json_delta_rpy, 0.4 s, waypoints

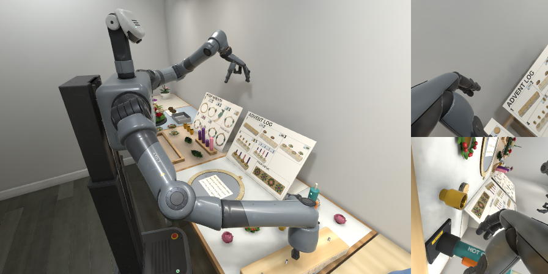R 640 -387 92, 88 26 -40, -28 96 0, 65, tips 17 6 124, 27 86 125, 6 88 125, -13 40 67. L 568 194 441, 0 0 -100, -100 0 0, 96, tips 17 13 122, 29 -106 123, 6 -107 125, -13 -40 67. Base. Camera 177 -837 680, 18 87 -47, 98 -21 -1

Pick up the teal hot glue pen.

{"right": {"position": {"x": 31.4, "y": 9.1, "z": 0.2}, "rotation": {"roll": -0.1, "pitch": 0.0, "yaw": -0.1}, "grip": 0.62, "thumb": {"thumb_x": 0.0, "thumb_y": 3.0, "thumb_z": 0.0}, "index": {"index_x": -0.1, "index_y": -0.6, "index_z": 0.0}, "middle": {"middle_x": 0.0, "middle_y": -3.3, "middle_z": 0.0}, "ring": {"ring_x": 0.0, "ring_y": 0.0, "ring_z": 0.8}}, "left": {"position": {"x": 0.3, "y": 0.2, "z": -0.2}, "rotation": {"roll": 0.0, "pitch": 0.1, "yaw": 0.0}, "thumb": {"thumb_x": 0.0, "thumb_y": -0.3, "thumb_z": 0.1}, "ring": {"ring_x": 0.2, "ring_y": 0.0, "ring_z": -0.1}}, "base": {"forward": 0.1, "left": 0.0, "turn_left": 0.0}}
